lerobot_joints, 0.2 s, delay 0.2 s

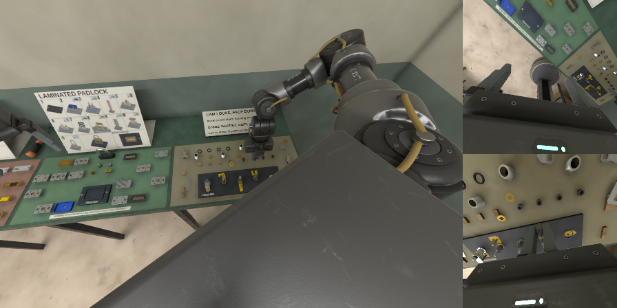R joints 82 55 -122 119 -57 -22 -2, 368 -364 90, 1 0 -100, -49 -87 0, 14. L joints 124 25 -121 96 -72 29 158, 549 228 406, 0 0 -100, 0 -100 0, 110. Torso joints 916. Head -36 58. Camera 106 -40 745, 43 -31 -85, -58 -81 0
{"right_j1.pos": 82.1, "right_j2.pos": 54.7, "right_j3.pos": -122.1, "right_j4.pos": 118.8, "right_j5.pos": -57.0, "right_j6.pos": -22.1, "right_j7.pos": -1.9, "right_grip.pos": 12, "left_j1.pos": 123.8, "left_j2.pos": 24.7, "left_j3.pos": -120.8, "left_j4.pos": 96.0, "left_j5.pos": -71.6, "left_j6.pos": 28.7, "left_j7.pos": 157.7, "left_grip.pos": 100, "t1.pos": 916.0, "pan.pos": -35.7, "tilt.pos": 57.7}

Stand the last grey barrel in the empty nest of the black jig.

{"right_j1.pos": 77.6, "right_j2.pos": 63.8, "right_j3.pos": -123.9, "right_j4.pos": 129.0, "right_j5.pos": -55.4, "right_j6.pos": -31.3, "right_j7.pos": -3.8, "right_grip.pos": 0, "left_j1.pos": 123.8, "left_j2.pos": 24.7, "left_j3.pos": -120.9, "left_j4.pos": 96.0, "left_j5.pos": -71.5, "left_j6.pos": 28.7, "left_j7.pos": 157.6, "left_grip.pos": 100, "t1.pos": 916.0, "pan.pos": -35.6, "tilt.pos": 57.7}
